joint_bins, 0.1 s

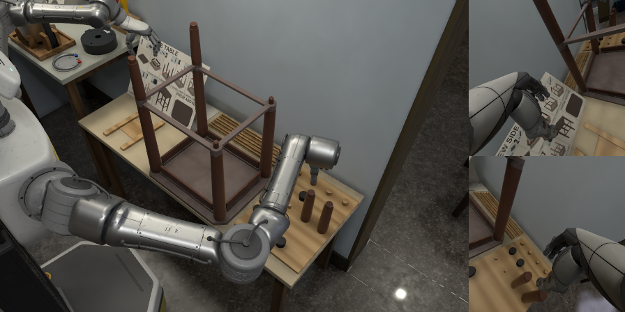R joints 54 68 -48 88 81 -57 2, 740 -404 269, -1 1 -100, 89 46 0, 52, tips 13 17 134, 25 85 135, 7 85 136, -11 85 132. L joints 59 89 -54 116 87 -52 16, 625 380 353, 0 0 -100, -88 48 0, 65, tips 12 -10 134, 25 -91 135, 7 -91 135, -12 -92 131. Torso joints 567. Base. Camera 37 -851 1218, 43 52 -74, 76 -65 0

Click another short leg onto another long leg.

124 125 127 126 125 132 127 127 128 128 128 128 128 128 128 128 128 128 128 128 128 128 128 128 128 128 128 160 128 128 128 128 128 128 128 128 128 128 128 128 128 128 128 128
